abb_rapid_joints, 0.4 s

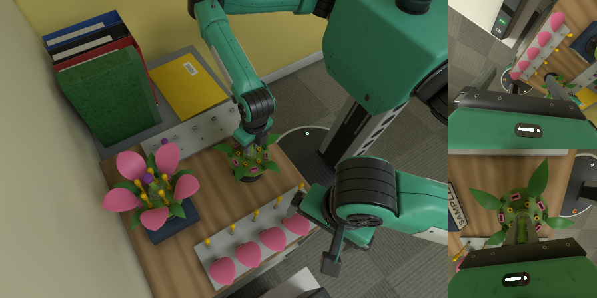R joints 98 19 -100 104 -85 81 164, 512 2 947, 0 0 -100, -98 -19 0, 19. L joints 122 52 -104 96 -70 99 -112, 575 319 1158, 0 -1 -100, 42 -91 0, 110. Torso joints 607. Base. Camera 799 349 1716, -24 -43 -87, -87 50 -1
T_ROB_R: MoveAbsJ [97.7,18.9,-100.2,104.4,-85.1,80.7,163.5], vmax, fine, tool0;
T_ROB_R: g_MoveTo 18.6;
T_ROB_L: MoveAbsJ [121.9,52.3,-103.7,96.4,-69.5,99.4,-111.7], vmax, fine, tool0;
T_ROB_L: g_MoveTo 110.0;
Set_torso [606.9];
Set_base [0.0,0.0,0.0];

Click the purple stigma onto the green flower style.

T_ROB_R: MoveAbsJ [97.7,18.9,-100.2,104.4,-85.0,80.8,164.0], vmax, fine, tool0;
T_ROB_R: g_MoveTo 28.6;
Set_base [0.2,0.0,0.0];
